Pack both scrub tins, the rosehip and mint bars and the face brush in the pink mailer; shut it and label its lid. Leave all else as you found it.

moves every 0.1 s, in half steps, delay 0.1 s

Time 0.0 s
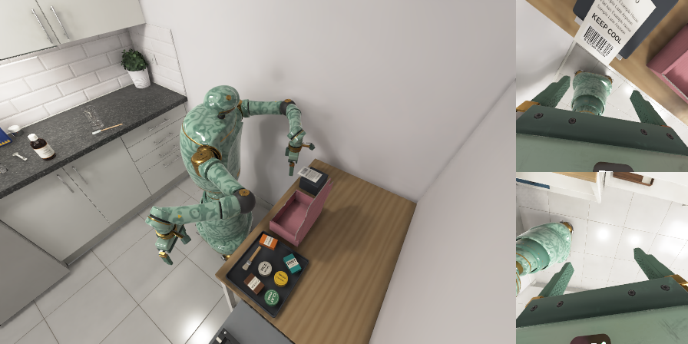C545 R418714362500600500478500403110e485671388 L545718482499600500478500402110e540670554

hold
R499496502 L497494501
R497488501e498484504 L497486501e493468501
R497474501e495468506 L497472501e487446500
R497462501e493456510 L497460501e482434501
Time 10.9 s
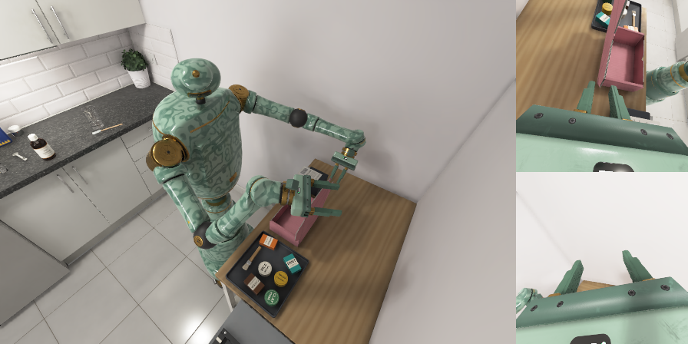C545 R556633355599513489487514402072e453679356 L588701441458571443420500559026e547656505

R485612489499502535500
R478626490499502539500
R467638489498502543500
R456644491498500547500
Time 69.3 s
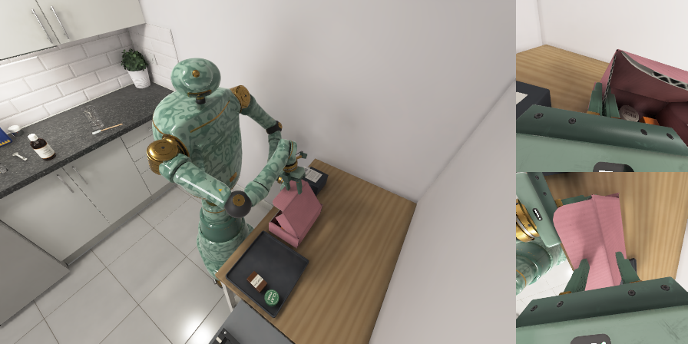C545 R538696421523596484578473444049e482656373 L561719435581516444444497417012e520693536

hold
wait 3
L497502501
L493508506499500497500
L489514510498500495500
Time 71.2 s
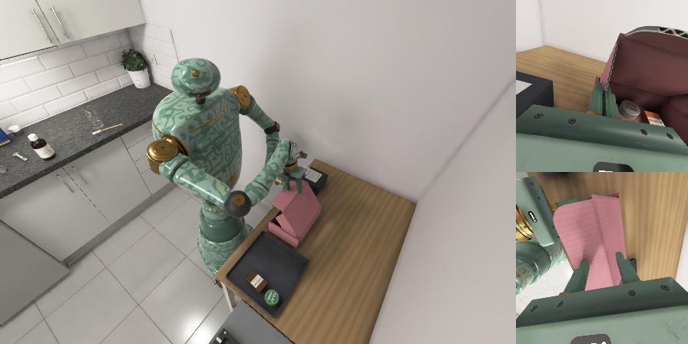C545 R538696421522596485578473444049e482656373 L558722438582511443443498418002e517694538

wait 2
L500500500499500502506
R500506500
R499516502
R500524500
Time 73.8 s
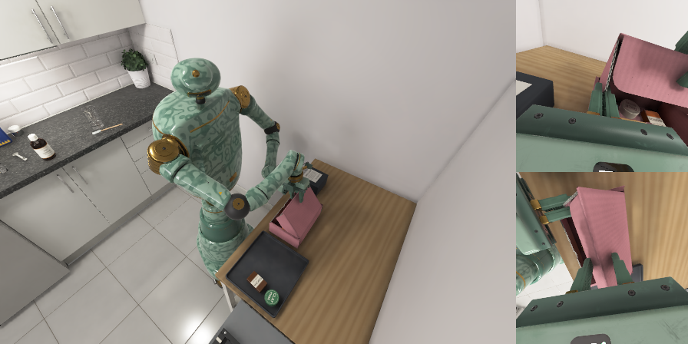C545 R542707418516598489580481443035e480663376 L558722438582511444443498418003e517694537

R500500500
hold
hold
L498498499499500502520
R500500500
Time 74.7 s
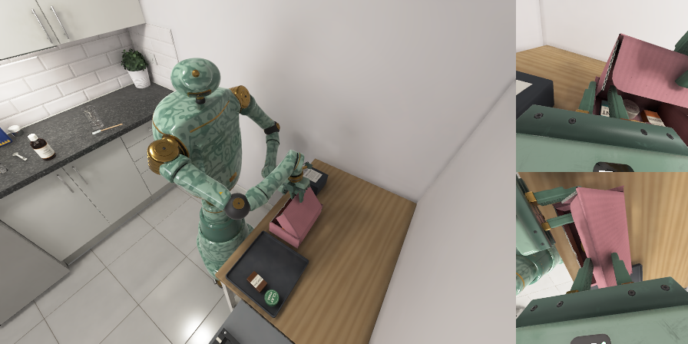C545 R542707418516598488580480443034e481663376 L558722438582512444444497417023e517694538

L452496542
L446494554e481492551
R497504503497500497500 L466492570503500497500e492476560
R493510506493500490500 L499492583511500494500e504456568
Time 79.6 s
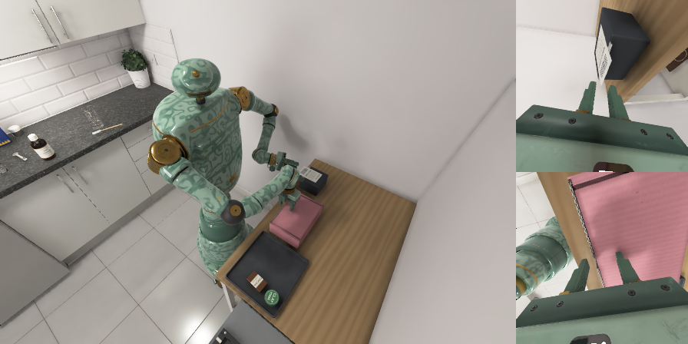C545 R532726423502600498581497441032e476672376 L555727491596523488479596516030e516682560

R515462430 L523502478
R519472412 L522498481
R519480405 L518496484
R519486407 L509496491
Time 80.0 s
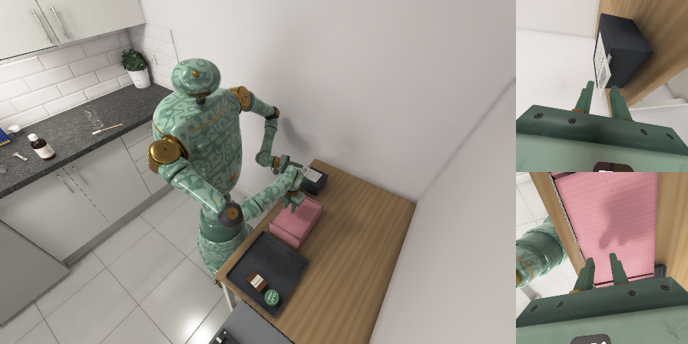C545 R535719409502600499581497441028e473668368 L560727487596523488479596516030e518683557

R519486412
R514488432
R509492451
R505496476
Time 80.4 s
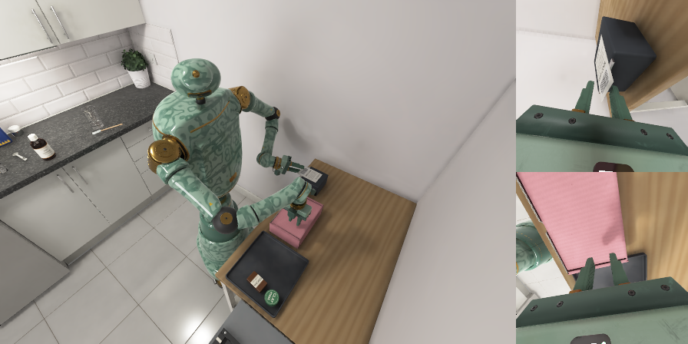C545 R538717392502600499581498441028e471665363 L561727486596524488478596516030e518683557

hold
hold
hold
R498498499
L500498500500500500470
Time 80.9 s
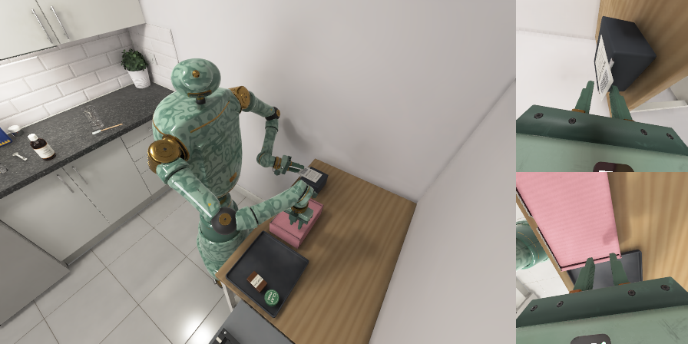C545 R539716390502600498581497441028e471665363 L561727486596524488478596516030e518683557

hold
hold
hold
L497500501
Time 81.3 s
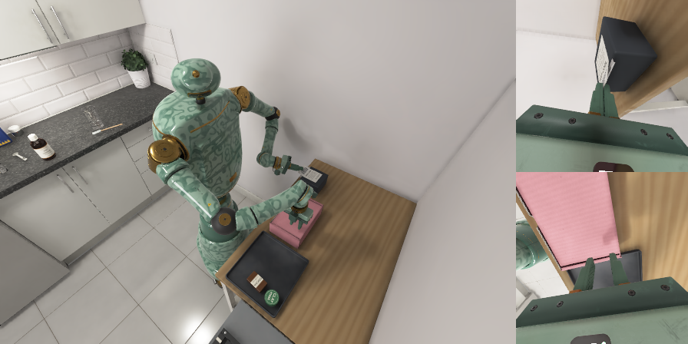C545 R539716390502600498581497441028e471665363 L561727486597523488479596516000e518683557

L494488504
L486472507
L471452511
L458436509e495486520
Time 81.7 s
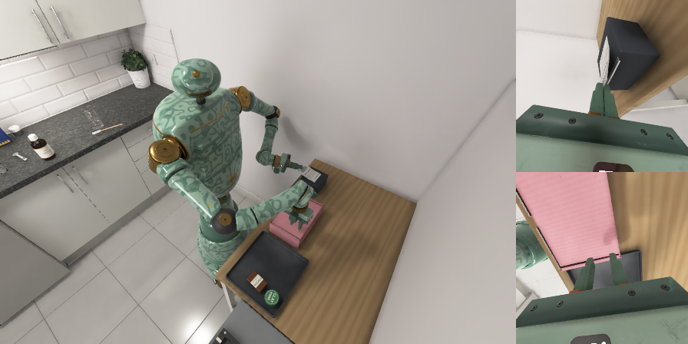C545 R539716390502600498581497441028e471665363 L558722487596524488478596516000e517681559

L452430493
R500500500 L453434472
L465456438501498498500
L474478409
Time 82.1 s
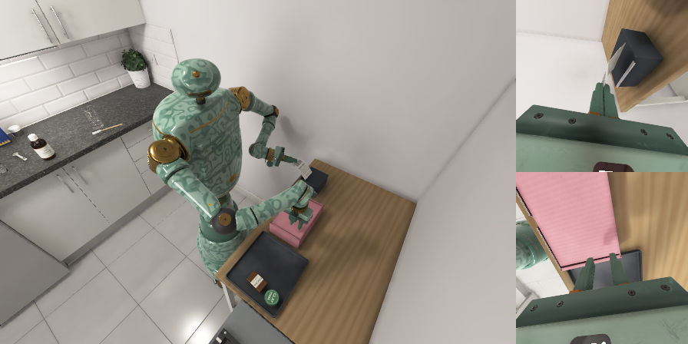C545 R539716390502600498581497441028e471665363 L548709481596524488478596517000e515685556

L481494392500498500500e490574392
L484496391498498499500e491562386
L484498391498498499500e489550385
L484498391e485540385
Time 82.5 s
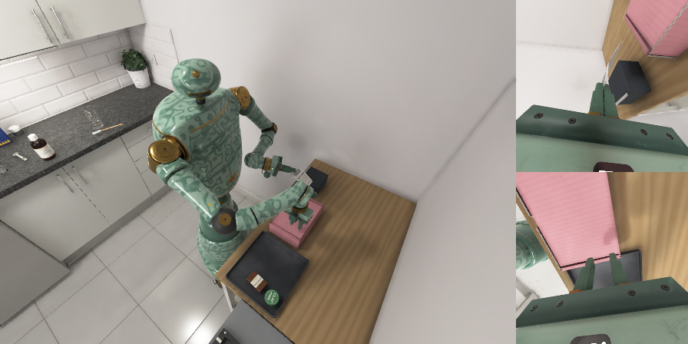C545 R539716390502600498581497441028e471665363 L545709458597524490478596516000e512699533

L485498390500500500500e485528385
L485498390e484518387
L485498390500500500500e483508389
L483500393e481500394
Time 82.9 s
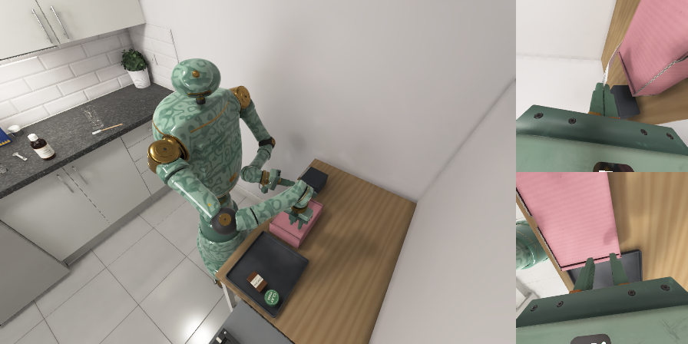C545 R539716390502600498581497441028e471665363 L542708435597523491478596516000e508704509

L484512407e482494410
L488524426e485492432
L492538459499500502500e489496462
L494546489501500503500
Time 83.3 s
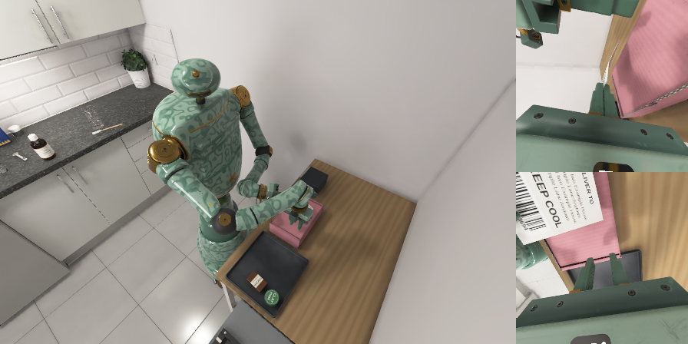C545 R539716390502600498581497441028e471665363 L539713419597524492478596516000e505703494

L493546506502502505500
L492538507504502506500
L492532507507500510500
L491530505508500510500
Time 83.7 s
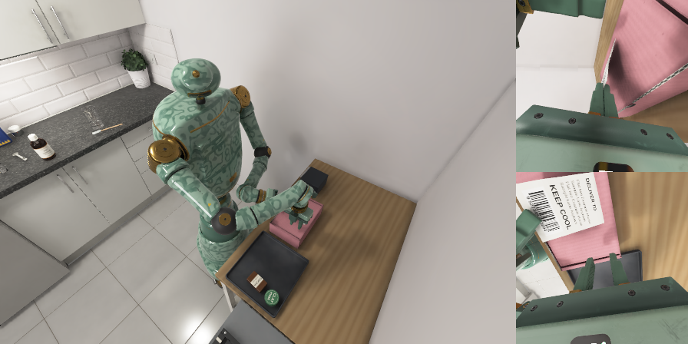C545 R539716390502600498581497441028e471665363 L538721421596528492474595519000e503704495

L494528504508500510500
L496524505507500510500
L497514503
L497504501501500503500
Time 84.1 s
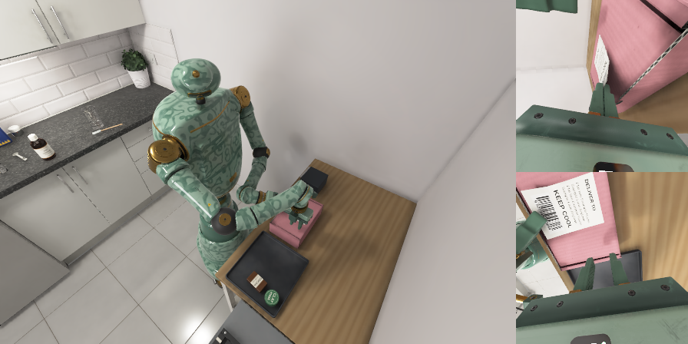C545 R539716390502600498581497441028e471665363 L537726421594534494468592523000e502705495

hold
hold
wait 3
L497498501
hold
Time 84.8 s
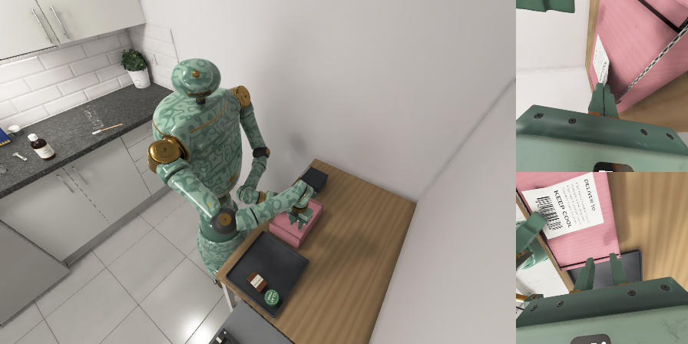C545 R539716390502600498581497441028e471665363 L537726421594535494468592523000e501705495

hold
hold
R515504525 L499494502500500500512
R532510550 L499490502
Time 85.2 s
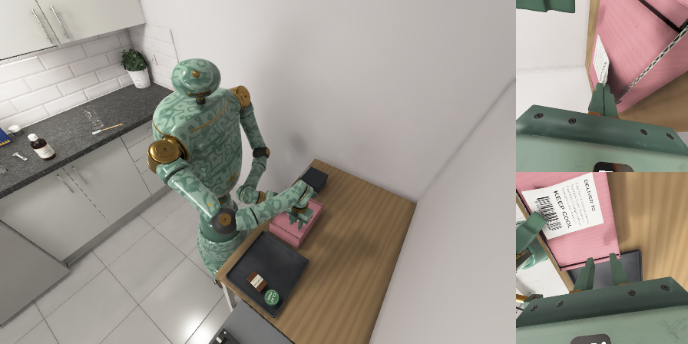C545 R539716390502600498581497441028e472665364 L537726421594535494468592523000e501705495

R549514575
R556518583
R544534567
R525548540500500500500
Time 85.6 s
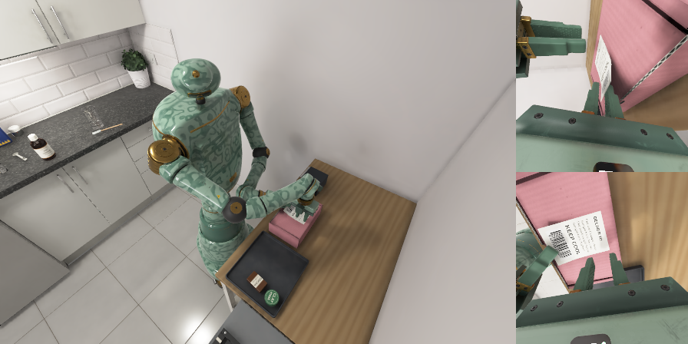C545 R549720405502600499581498441028e482665381 L537725421594535494468592523012e501705495

R510546516502500501500
R503532503504500502500 L496498498
R498518499500500500500 L482492501
R497508501497500497500 L468484507499502502500
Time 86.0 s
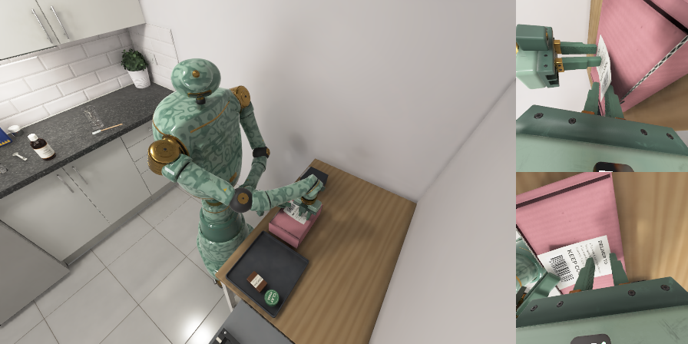C545 R552728409500600500581500441028e483667386 L536725421594535494468592523012e501705495

R498506499496500494500 L476478524497510505500
R497504501496500494500 L497474540496518509500e539498564
R490496507495500496500 L519472555493526510500
R477488516 L529470562492530512500
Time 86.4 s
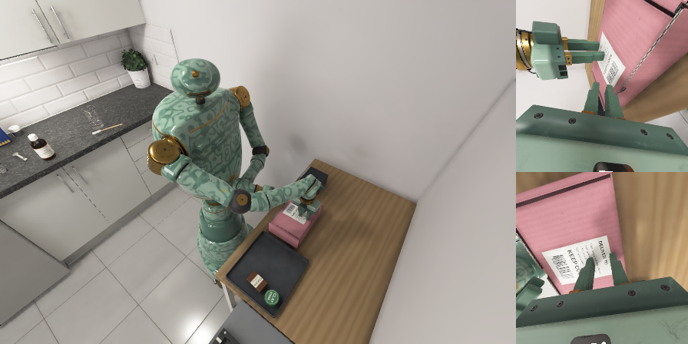C545 R551728409504600497580495441028e482668384 L533720427591539484465591524012e507705507

R451490535 L533468568491530514500
R431500550 L531468567491530514500
R445512538 L530470564491530514500e578414617
R475518517 L527472561491530514500
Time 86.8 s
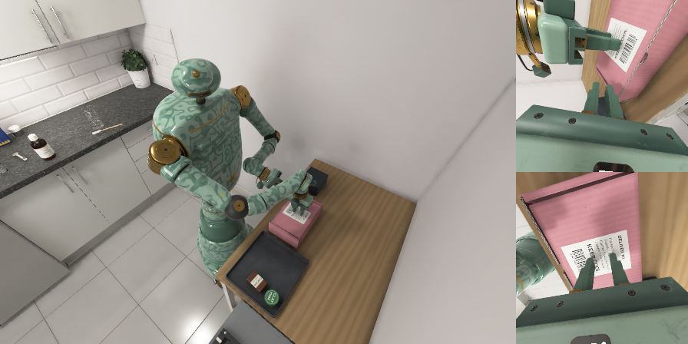C545 R541727416505600496581494441028e477672379 L539714441581546462462589527012e523692531

R494514504503500503500 L521478549493524510500
R497504501 L514484533497516507500
R497494501503500503500 L508490517498508504500
R497484501
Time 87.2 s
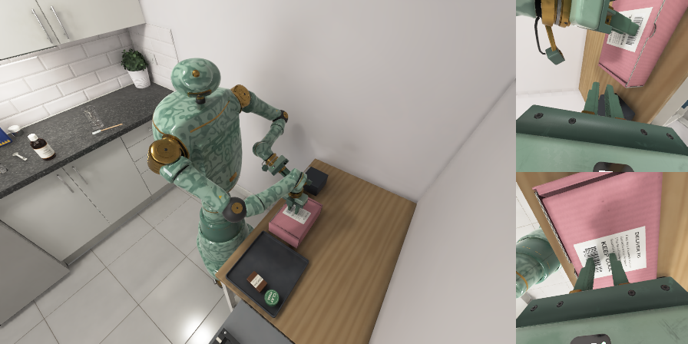C545 R539729417503600497581496441028e477672379 L543709450571549449460587529012e529678546

R500484500 L500500500500500500500
L500500500
hold
hold
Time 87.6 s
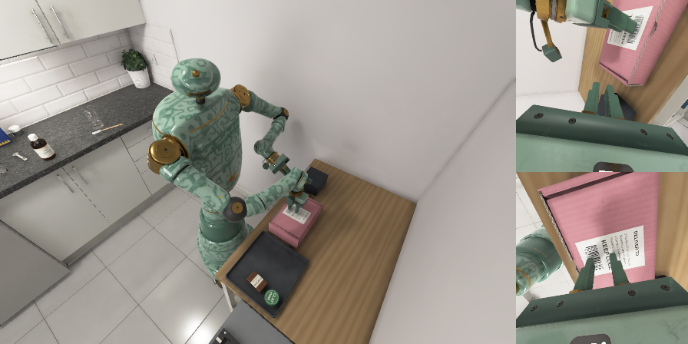C545 R539726417503600498581497441028e478671379 L543709450570549449460587529012e529678546

hold
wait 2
L501502498
hold
hold
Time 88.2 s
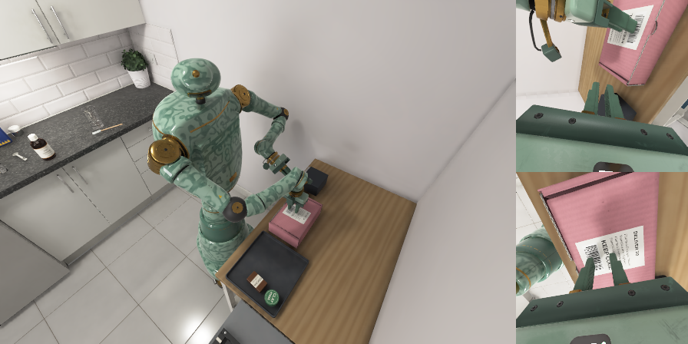C545 R539726417503600498581497441028e478671379 L544710450570549449460587529012e529678546

hold
R497474497500500500540 L497498501500500500540
R492446490500500500540 L499498502500500500540
R478428470500500500540 L500498500500500500540
R466426454500500500540 L498500499500500500540
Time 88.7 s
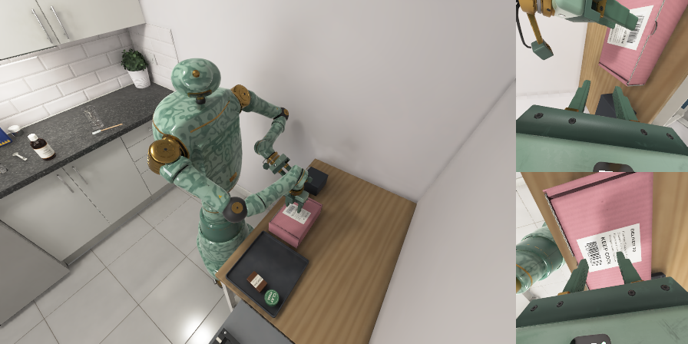C545 R538719416503600498581496441076e477667373 L544709450570549449460587529065e529678546

R466436454500500500534 L498500499500500500540
R474456466 L498500499500500500518
R486476483
hold
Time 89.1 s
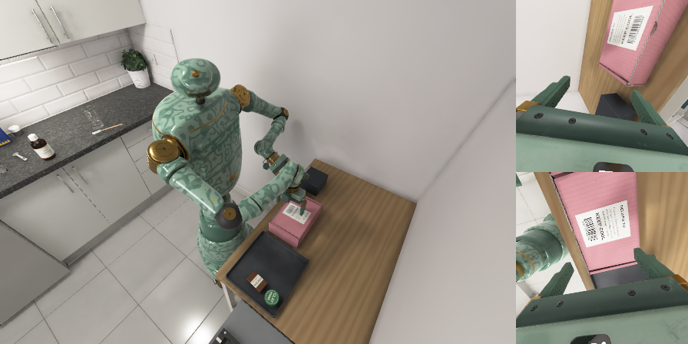C545 R532708407504600498581496441110e474661364 L543709450570549449460587529110e529678546

hold
hold
hold
hold
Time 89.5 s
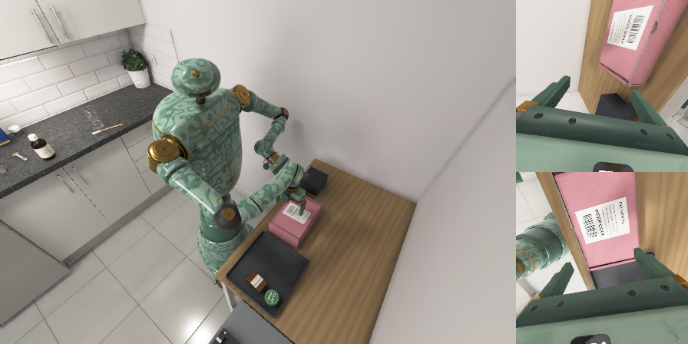C545 R532708407503600498581496441110e474661364 L544710450570549449460587529110e529678546

hold
hold
hold
hold
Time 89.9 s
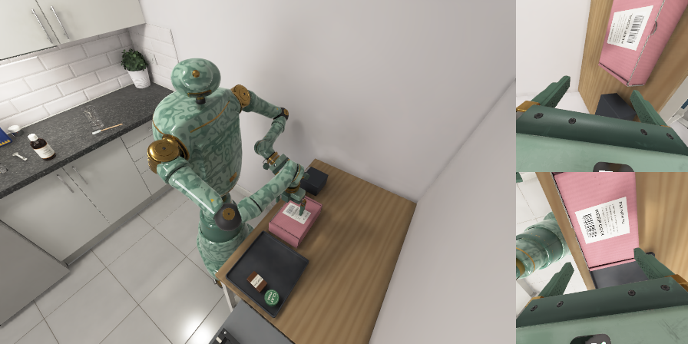C545 R532708407503600498581496441110e474661364 L544710450570549449460587529110e529678546

hold
hold
hold
hold
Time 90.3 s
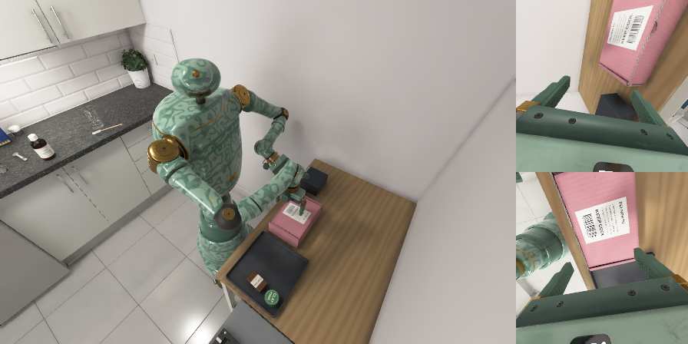C545 R532708407503600498581496441110e474661364 L544710450570549449460587529110e529678546

done
